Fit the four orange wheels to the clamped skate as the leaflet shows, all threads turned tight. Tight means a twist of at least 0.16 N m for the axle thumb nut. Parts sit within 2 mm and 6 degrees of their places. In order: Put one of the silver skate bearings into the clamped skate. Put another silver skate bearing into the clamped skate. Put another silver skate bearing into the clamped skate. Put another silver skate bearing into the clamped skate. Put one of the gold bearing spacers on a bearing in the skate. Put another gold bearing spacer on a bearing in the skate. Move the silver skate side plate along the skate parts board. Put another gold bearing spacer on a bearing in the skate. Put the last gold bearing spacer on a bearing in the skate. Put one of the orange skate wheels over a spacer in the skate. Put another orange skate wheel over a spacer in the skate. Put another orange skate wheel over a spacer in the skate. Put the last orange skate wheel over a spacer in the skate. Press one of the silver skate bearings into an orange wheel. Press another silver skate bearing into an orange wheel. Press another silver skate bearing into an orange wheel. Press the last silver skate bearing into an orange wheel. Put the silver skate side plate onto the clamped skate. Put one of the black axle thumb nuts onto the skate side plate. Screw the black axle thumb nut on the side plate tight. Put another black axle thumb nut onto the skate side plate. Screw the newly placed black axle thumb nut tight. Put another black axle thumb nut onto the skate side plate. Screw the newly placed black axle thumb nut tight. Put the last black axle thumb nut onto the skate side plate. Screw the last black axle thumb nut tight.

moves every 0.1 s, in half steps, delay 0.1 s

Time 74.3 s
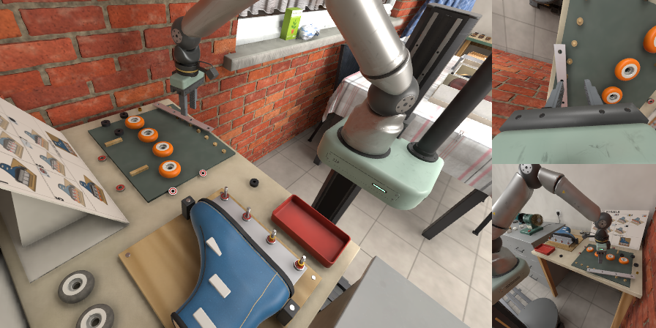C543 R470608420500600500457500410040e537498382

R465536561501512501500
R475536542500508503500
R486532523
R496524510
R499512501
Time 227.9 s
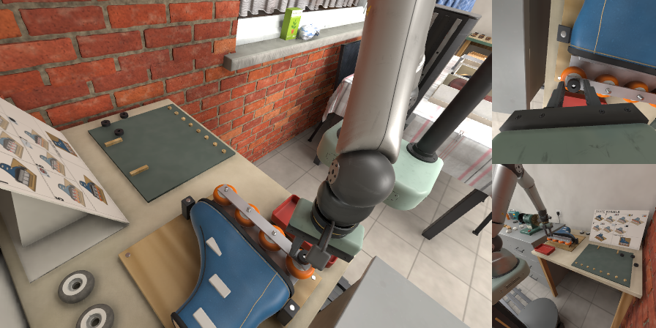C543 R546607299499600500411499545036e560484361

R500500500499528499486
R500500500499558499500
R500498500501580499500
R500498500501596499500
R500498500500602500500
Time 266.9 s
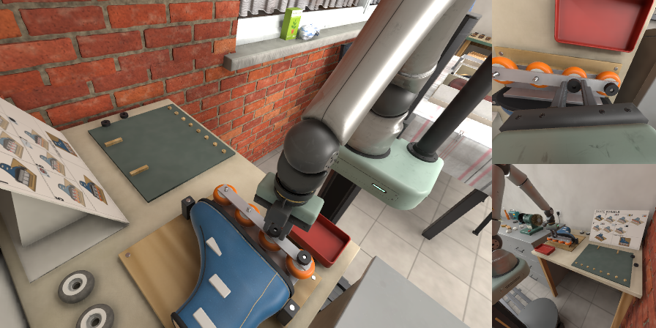C543 R533607312500600500579500439026e576479352

R500498500500602500500
R500498500500604500500
R500498500500604500500
R500498500500602500500
R501498499500602500500
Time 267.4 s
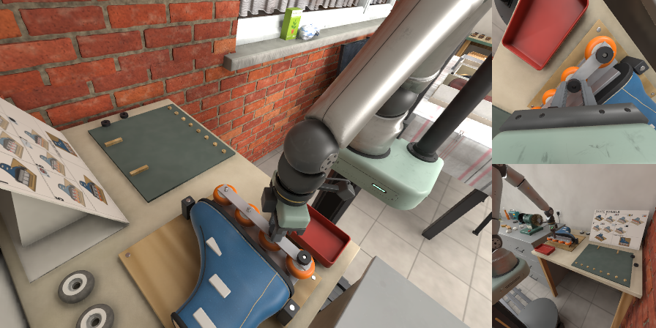C543 R532607312500600500493500400026e582480346

R501498499500602500500
R501498499500602500500
R501498499500602500500e531512472
R501498499500602500500
R501498499500602500500
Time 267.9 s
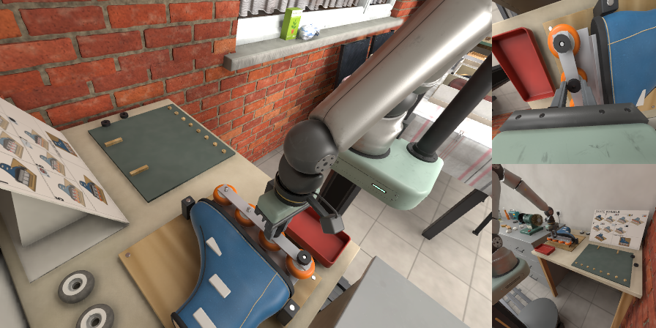C543 R533607312500600500414500449026e589483340

R501498499500602500500
R501498499500604500500
R500498500500604500500
R500498500500602500500
R500498500500600500500
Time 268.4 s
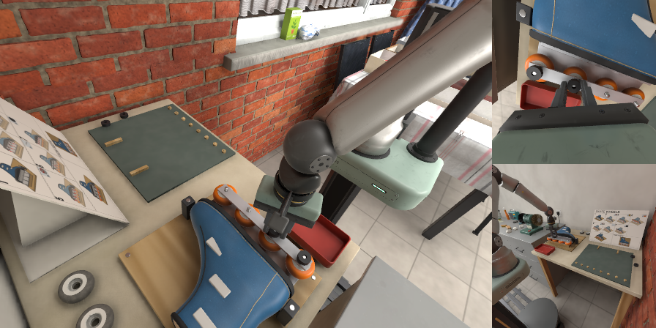C543 R533607312500600500410500543026e596487332

R500498500501586501500
R500498500501564501510
R500498500500512500509
R500500500500458500500
R499500501500422500500
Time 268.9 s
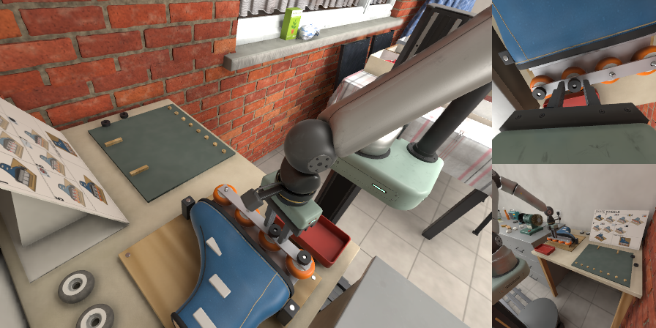C543 R533607312500600500439500579035e601490327

R501500501500404500500
R500500500500398500500
R500500500500398500500
R500500500500396500500
R500500500500396500500
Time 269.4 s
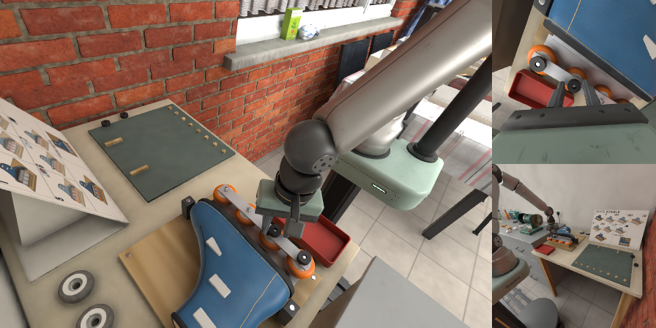C543 R533607312500600500400500500035e594485334

R500500500500398500500
R500500500500398500500
R500500500500398500500
R500500500500398500500
R500500500500398500500
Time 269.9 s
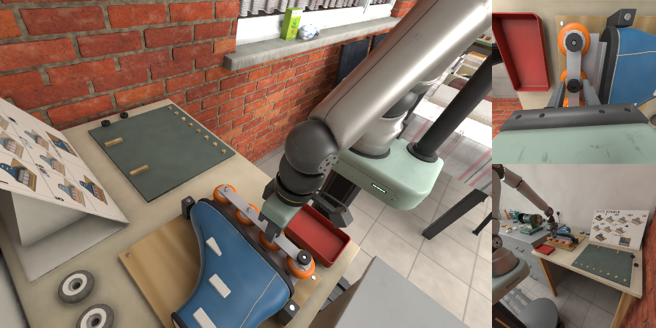C543 R533607312499600500444500417035e587482342

R500500500500398500500
R500500500501398499500
R500498500501398499500
R500498500500398500500
R501500501500398500500
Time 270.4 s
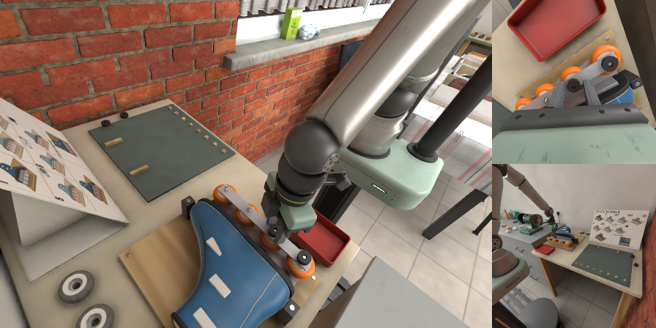C543 R533607312500600500537500407035e580480348

R501502501500396500500e482498516
R500500500500398500500
R500500500500398500500
R497500500501398499500
R499500499501398499500
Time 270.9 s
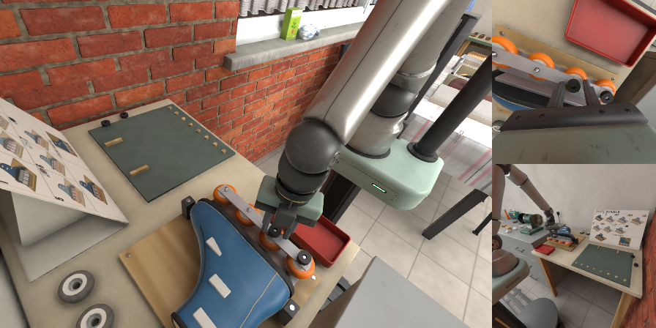C543 R533607312500600500598500479035e575479354

R500500500500398500500
R501500501500398500500
R500500500500398500500
R500500500500398500500
R500500500500398500500
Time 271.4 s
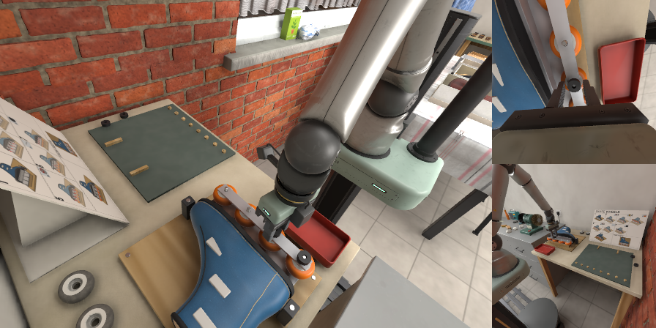C543 R533607312500600500572500569035e568480359

R500500500500398500500
R500500500500398500500
R501500501501396499500
R500500500501398499500
R499502499499398499500
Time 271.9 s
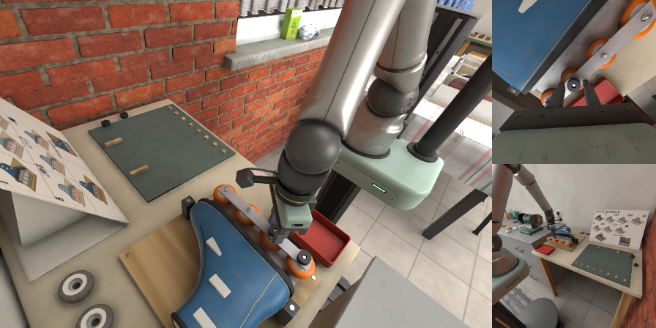C543 R533607312500600501483499598035e562481365

R500500500499400499500
R501500501500414500500
R500500500500432500500
R500500500500462500500
R499500501500488500500
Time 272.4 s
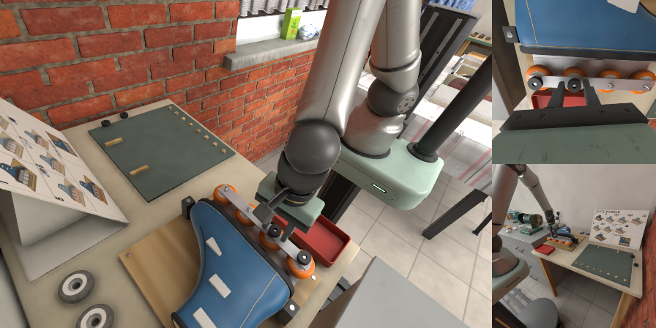C543 R533607312500600500418500558035e555484371

R500500500500498500500
hold
R501500499500506500487e507498493
R501500499500528500500e514494489
R500500500500554500500
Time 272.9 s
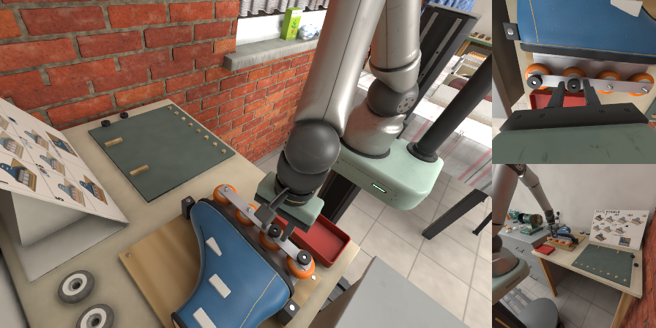C543 R533607312500600500419500559026e555484371

R500500500500580500500
R500500500500596500500
R500500500500602500500
R500500500500604500500
R500500500500602500500
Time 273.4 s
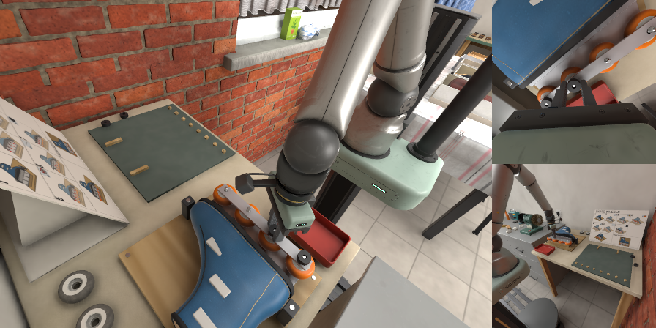C543 R533607312500600500489500599026e561482366

R500500500500602500500
R500500500501602501500
R500500500501602501500
R500500500500602500500
R500500500500604500500
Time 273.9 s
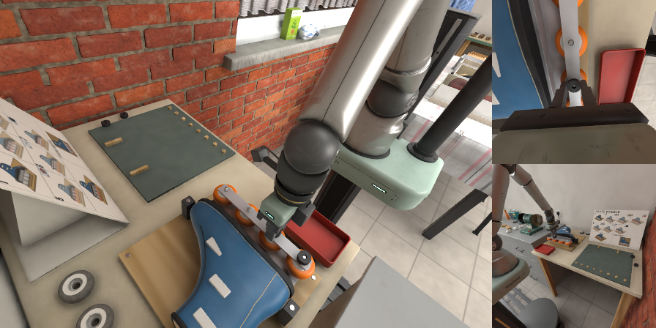C543 R533607312500600500576500566026e567480360

R500500500500604500500
R500500500500602500500
R500500500500602500500
R500498500501602501500
R500498500501602501500
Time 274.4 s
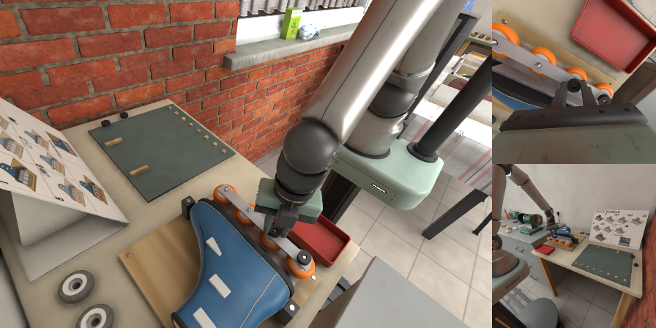C543 R533607312500600500596500474026e573480355

R500498500500602500500
R500498500500602500500
R500498500500602500500e528502475
R500498500500604500500
R500498500500604500500
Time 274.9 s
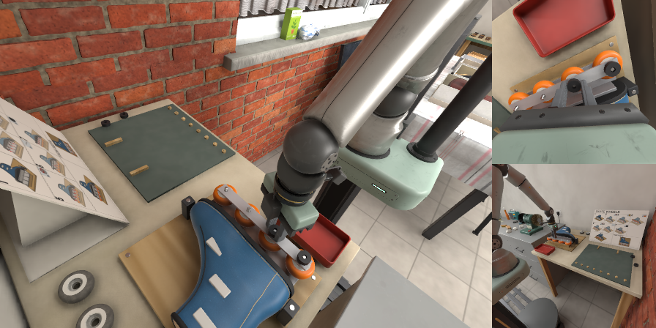C543 R533607312500600500532500405026e579480349

R500498500500602500500
R500498500501602501500
R500498500501602501500
R500498500500602500500
R500498500500602500500
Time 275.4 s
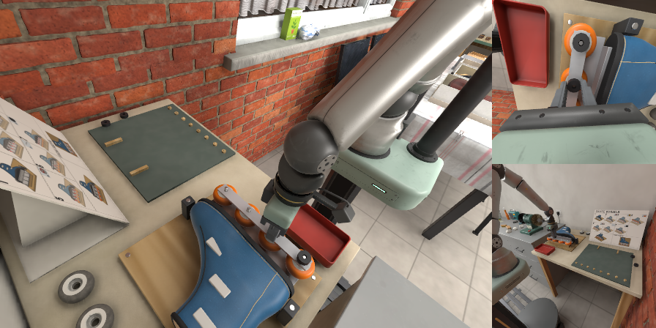C543 R533607312500600500440500420026e586482342

R500498500500602500500
R500498500500602500500
R500498500500604500500
R500498500501604501500
R500498500501602501500
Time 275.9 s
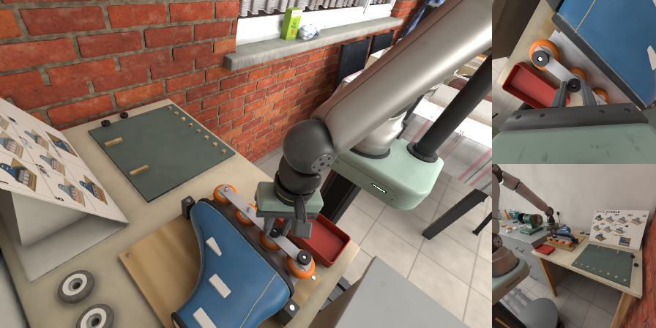C543 R533607312500600500400500506026e593485335

R500498500500602500500
R500498500500600500500
R500498500501586501500
R500498500501564501510e525518477
R500498500500512500509
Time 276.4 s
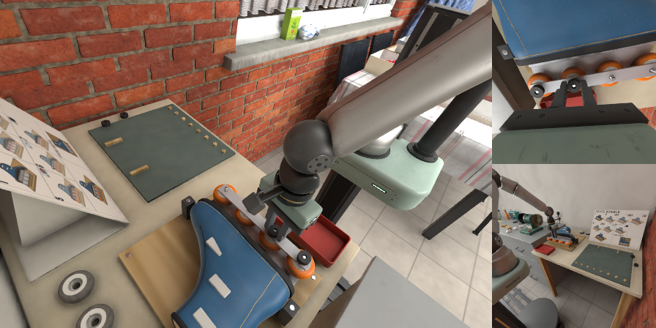C543 R533607312500600500441500581028e600490328

R500500500500458500500
R500500500500422500500
R501500501500404500500
R500500500500398500500
R500500500500396500500
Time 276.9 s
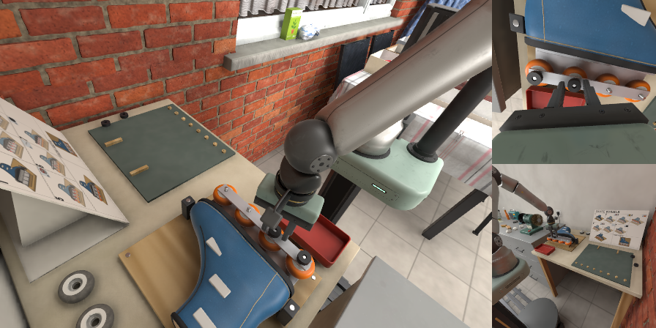C543 R533607312500600500408500538035e597488331

R500500500500396500500
R499500501500398500500
R500500500500398500500
R500500500500398500500
R500500500500398500500
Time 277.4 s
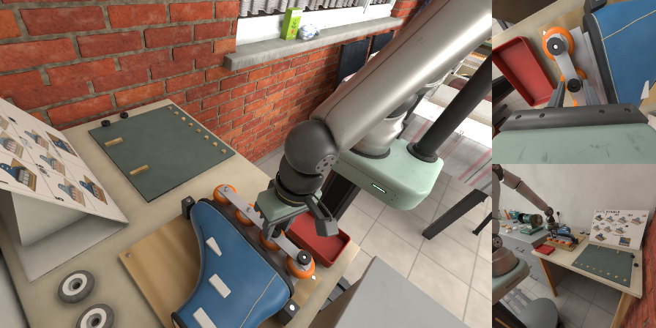C543 R533607312500600500417500444035e590483339

R500500500500398500500
R500498500500398500500
R500500500500398500500
R500500500501398499500
R500500500501398499500
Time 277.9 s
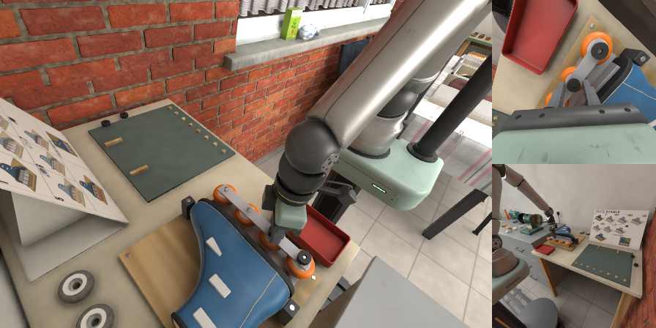C543 R533607312499600500499500400035e583481346

R500500500500396500500
R501500501500396500500
R501500501500398500500
R500500500500398500500
R499500499500398500500
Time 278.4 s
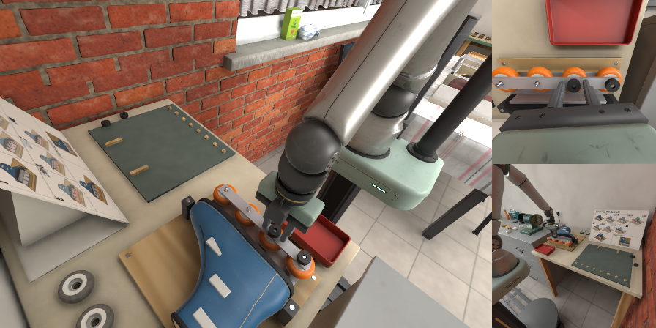C543 R533607312500600500583500444035e577479352

R499500499500398500500
R500500500501398499500e482500516
R500500500501398499500
R500500500500398500500
R500500503500398500500
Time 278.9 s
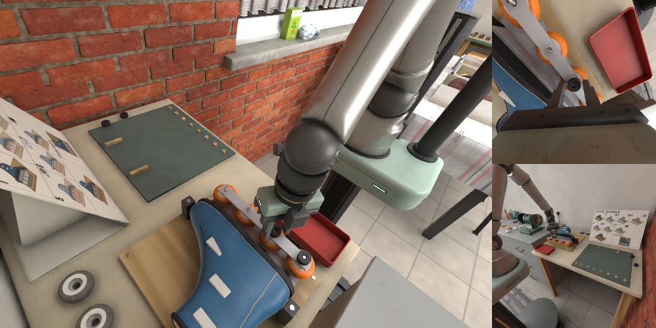C543 R533607312500600500593500537035e571480357

R501500501500398500500
R500500500500398500500
R500500500500398500500
R500500500500398500500
R500500500500398500500
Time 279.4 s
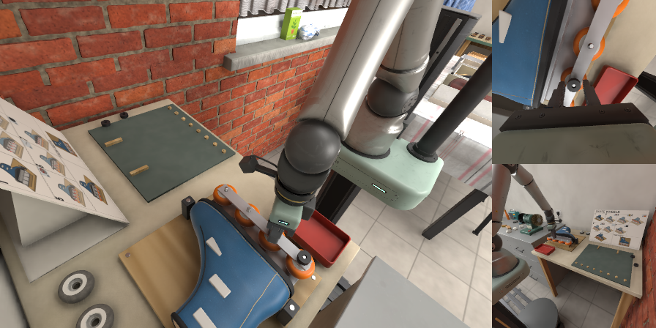C543 R533607312500600500522500598035e565480363

R500500500500396500500
R500502500501398499500
R500500500501400499500
R500500500499414499500
R500500500499432499500
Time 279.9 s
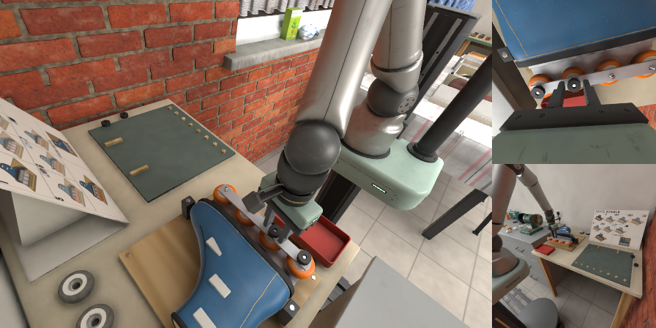C543 R533606312500600500433500574035e557483369

R500500500500460500500
hold
hold
hold
R500500500500528500487
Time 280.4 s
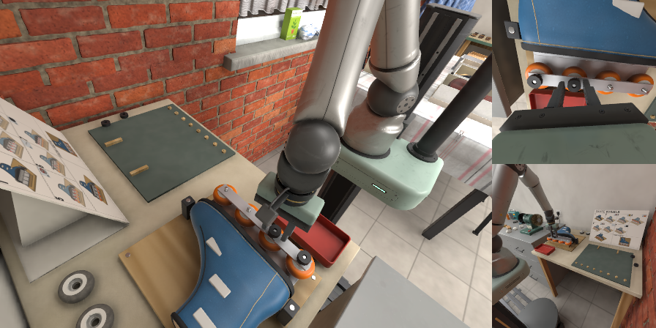C543 R533607312500600500417500556035e555484372

R500500500500558500500
R500500500500582500500e527488476
R500500500500598500500
R500500500500606500500
R500500500500606500500
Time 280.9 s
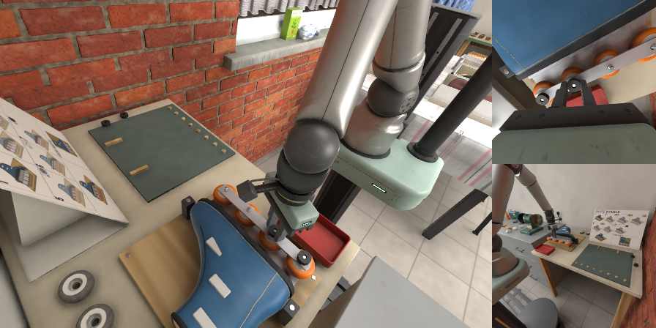C543 R533607312500600500470500596025e560482367

R500500500501606501500
R500500500501606501500
R500500500500606500500
R500500500500606500500
R500500500500606500500
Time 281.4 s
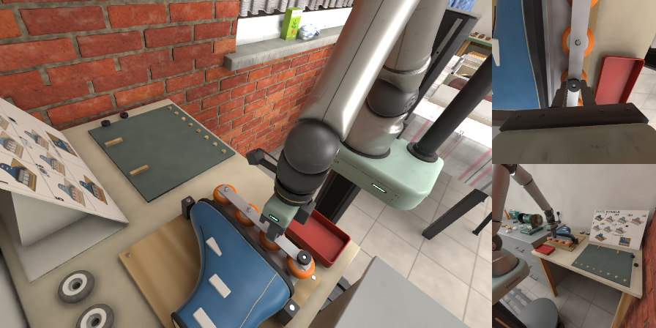C543 R533607312500600500565500576025e566480361

R500500500500606500500
R500500500500606500500
R500500500500606500500
R500500500500606500500
R500498500500606500500
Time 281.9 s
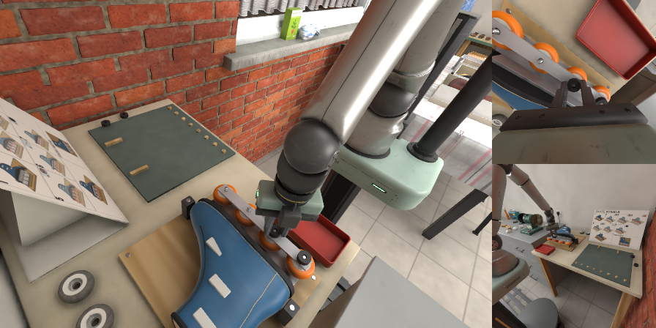C543 R533607312500600500599500485025e573479355

R500498500500606500500
R500498500500606500500
R500498500500606500500
R500498500500606500500
R500498500500606500500
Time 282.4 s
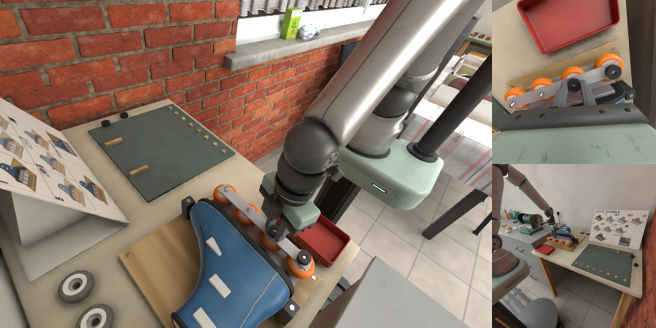C543 R532607312500600500540500408025e579480350

R500498500500602500490
R501498499500588500490e527506476
R501498499500570500490
R501498499500540500500
hold
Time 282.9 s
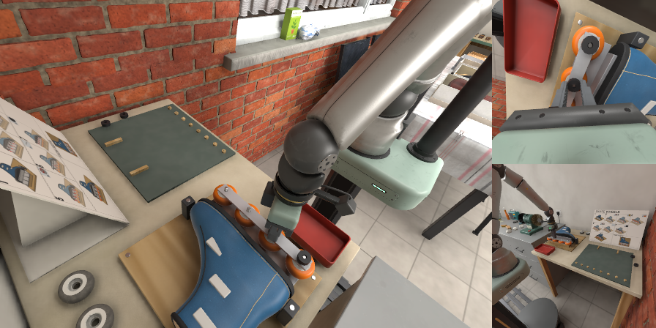C543 R532607312500600500462500408024e585481343

hold
hold
hold
R501498499500522500500
R501498499500544500500
R501498499500550500500
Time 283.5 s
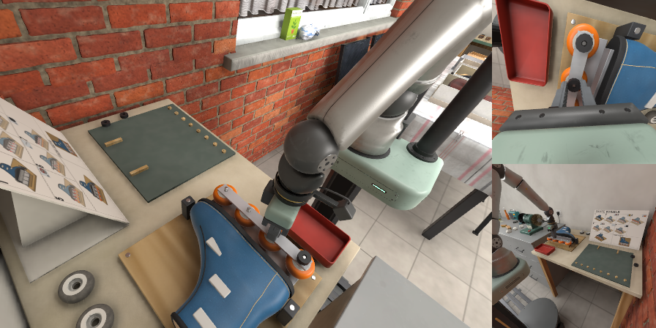C543 R532607312500600500449500414024e586482343

R501498499500550500500
R501498499500552500500
R501498499500552500500
R501498499500552500500
R501498499500552500500
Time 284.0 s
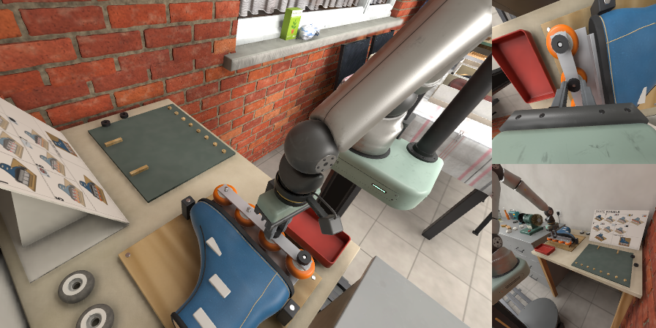C543 R532607312500600500414500448024e589483339

R501498499500552500500
R501498499500552500500
R501498499500552500500
R501498499499554499500
R501498499499554499500
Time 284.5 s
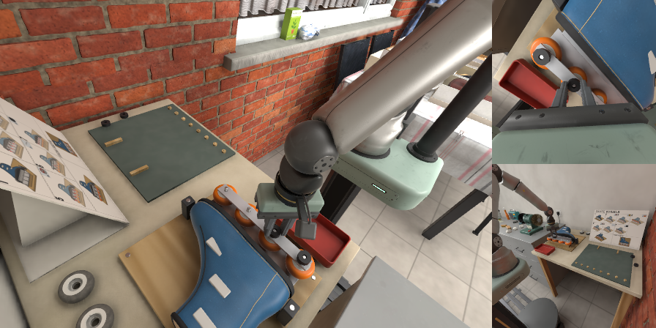C543 R533607312500600500400500495024e593485335

R500498500500552500500
R500498500500538500500
R500500500500498500500
hold
hold
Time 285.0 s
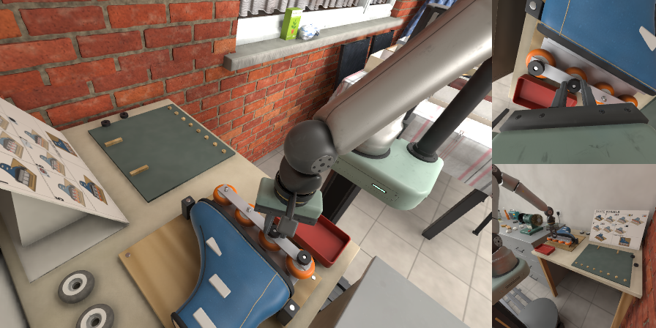C543 R532607312500600500402500518025e595486333

hold
hold
R501500501500502500500
R500500500500506500500
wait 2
R501500501500504500510
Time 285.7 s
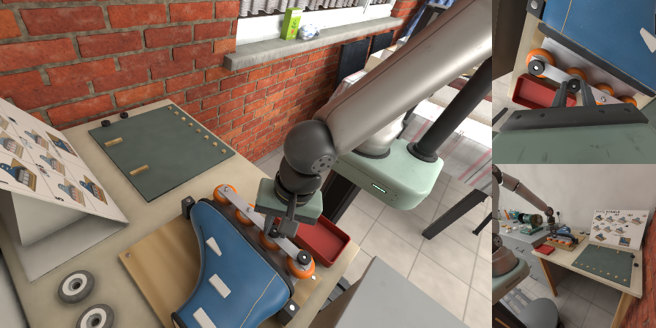C543 R532607312500600500402500519025e595486333

hold
hold
hold
R499498499
R497484503
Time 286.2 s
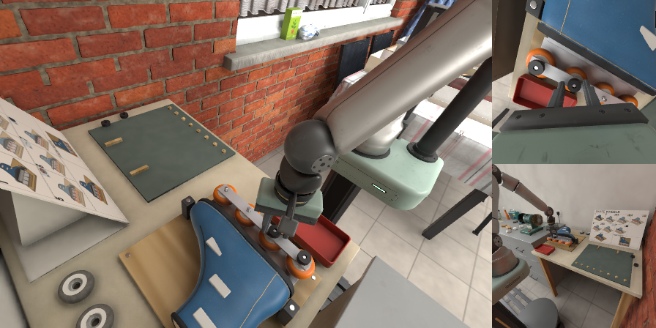C543 R533607312500600500402500520035e595486333

R492472508
R469472531503494500500
R445478552504486499500
R431484569507482499500
R427488574507480499504
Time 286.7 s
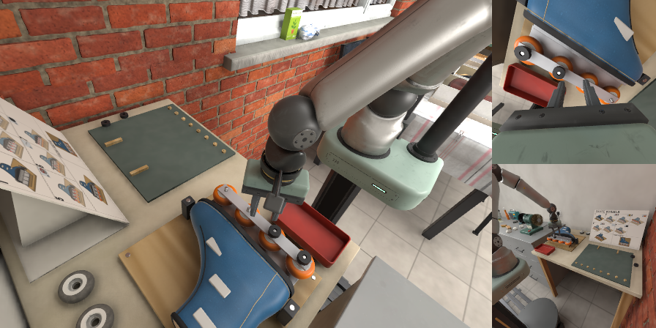C543 R524601320500600502401500514035e592484337

R425494575506478500500
R424498576507478501500
R424498576508478500500
R424500574508478500500
R422502575507480501500
